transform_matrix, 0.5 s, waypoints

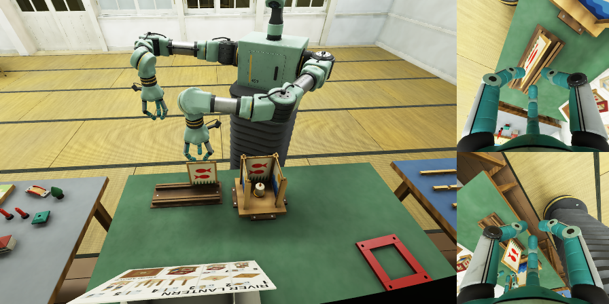R 437 -373 250, 0 0 -100, -88 47 0, 22, tips 0 -19 147, 17 9 146, -16 9 146. L 536 -101 199, 0 0 -100, 1 100 0, 31, tips 0 24 146, 20 -12 147, -20 -11 147. Base. Camera 1023 265 763, -66 -33 -67, -44 90 0
right matrix: -0.470 -0.883 0.003 0.437 -0.883 0.470 0.004 -0.373 -0.005 -0.001 -1.000 0.250; gripper: 0.022; thumb: 0.000 -0.019 0.147; index: 0.017 0.009 0.146; middle: -0.016 0.009 0.146
left matrix: -1.000 0.008 -0.002 0.536 0.008 1.000 0.002 -0.101 0.002 0.002 -1.000 0.199; gripper: 0.031; thumb: 0.000 0.024 0.146; index: 0.020 -0.012 0.147; middle: -0.020 -0.011 0.147
base: 0.000 0.000 0.000

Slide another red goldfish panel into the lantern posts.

right matrix: -0.470 -0.883 0.003 0.437 -0.883 0.470 0.003 -0.370 -0.004 -0.001 -1.000 0.250; index: 0.018 0.010 0.147; middle: -0.017 0.009 0.146
left matrix: -1.000 0.008 -0.002 0.536 0.008 1.000 0.003 -0.100 0.002 0.003 -1.000 0.198; middle: -0.020 -0.012 0.147
